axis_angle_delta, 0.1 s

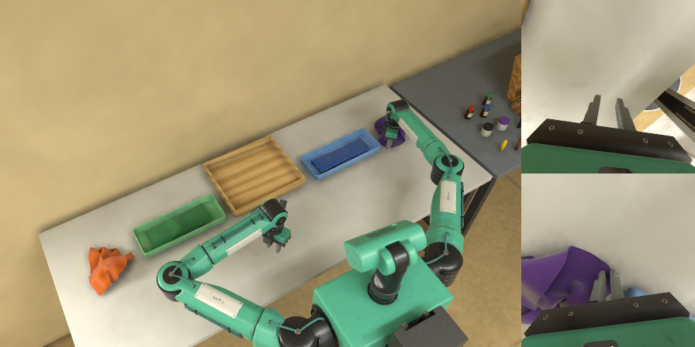R 720 -605 14, 0 0 -100, -68 73 0, 9. L 461 113 91, 0 0 -100, -86 -51 0, 29. Base. Camera -326 536 1566, 58 -28 -77, -46 -89 -2

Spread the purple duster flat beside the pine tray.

right position: 0.2 -0.3 -0.3; rotation: -0.66 0.75 -0.02 0.5; gripper: 0.6
left position: 0.0 0.0 0.0
base: 0.0 0.0 0.0
